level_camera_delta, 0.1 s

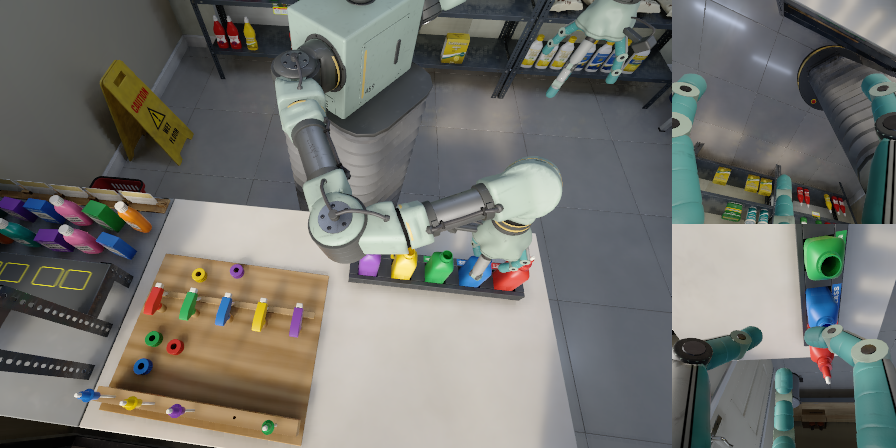R 298 628 251, 10 99 -11, 70 0 71, 46, tips 0 -31 147, 26 15 147, -27 15 146. L 493 462 621, 0 100 0, -69 0 -72, 142, tips 0 82 147, 71 -41 147, -71 -41 147. Base. Camera 879, -1 88 48, 100 1 0

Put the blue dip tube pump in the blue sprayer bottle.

R415505477497517498501t500500500i500500500m499501500 L500500500500500500500
